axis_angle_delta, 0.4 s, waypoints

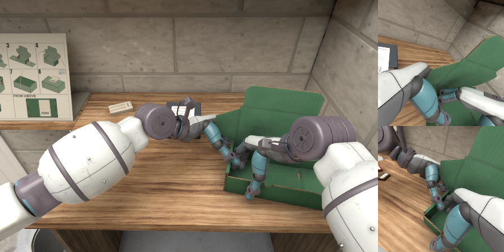R 660 -199 855, -23 24 -94, 92 36 -13, 88, tips 21 3 153, 31 111 155, 5 112 154. L 729 -173 889, -17 -84 -52, -98 7 21, 58, tips 18 -5 153, 22 -110 155, 9 -55 93. Base. Camera 237 -166 1379, 73 20 -65, 25 -97 -1

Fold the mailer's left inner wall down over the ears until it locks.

right position: 0.2 0.0 -1.8; rotation: -0.20 0.98 0.06 3.3; gripper: 10.0; thumb: -0.1 0.1 0.1; index: 0.1 0.4 0.0; middle: -0.8 2.4 -0.1
left position: -0.1 0.4 0.6; rotation: -0.16 0.98 -0.14 7.6; gripper: 6.6; thumb: -2.5 0.7 -0.7; index: 0.0 -0.3 0.0; middle: 0.0 0.1 0.0
base: 0.0 0.0 0.0
